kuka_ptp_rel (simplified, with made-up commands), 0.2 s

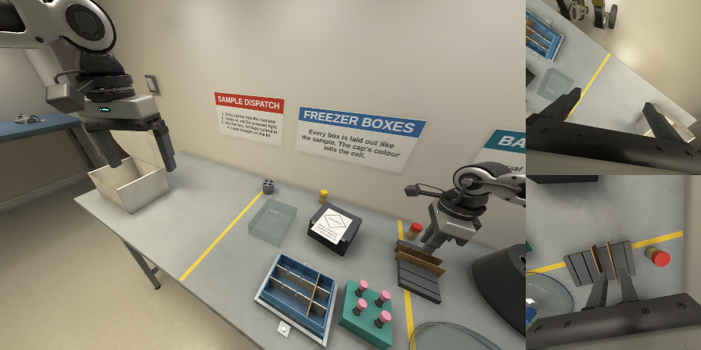R joints 106 61 -123 88 -82 72 -42, 465 -384 77, 0 0 -100, 91 -42 0, 22. L joints -28 130 42 102 125 -89 36, 402 287 312, 0 0 -100, 0 100 0, 110. Torso joints 408. Base. Camera 128 11 481, 83 10 -55, 12 -99 0

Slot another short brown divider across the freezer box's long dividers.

R: PTP_REL {A1 -2.20, A2 -0.78, A3 -0.11, A4 -0.90, A5 -0.40, A6 -2.06, A7 -0.47}
L: PTP_REL {A1 -0.06, A2 0.05, A3 0.01, A4 -0.07, A5 0.01, A6 0.01, A7 -0.03}
